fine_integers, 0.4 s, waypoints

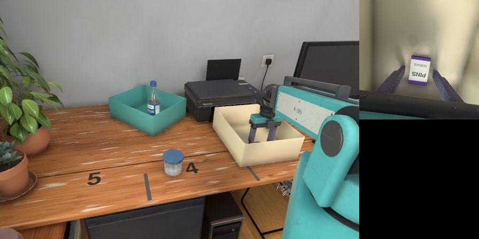R 290 -493 21, 0 0 -100, -73 -68 0, 82. Camera 196 428 622, 43 -76 -49, -86 -51 3
29008,-49296,2108,-28814,12518,21,8205

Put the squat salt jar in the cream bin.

29666,-48804,9722,-28806,12501,22,8205
